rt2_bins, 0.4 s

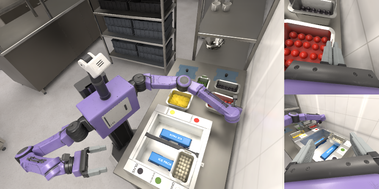R 364 -213 380, 50 85 -16, 86 -48 19, 94. L 577 622 88, -21 78 -58, 97 26 0, 6. Base. Camera 715 -164 1072, -54 34 -77, 67 73 -15

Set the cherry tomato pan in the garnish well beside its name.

0 128 128 128 128 128 128 0 127 126 146 128 127 126 255 128 128 128
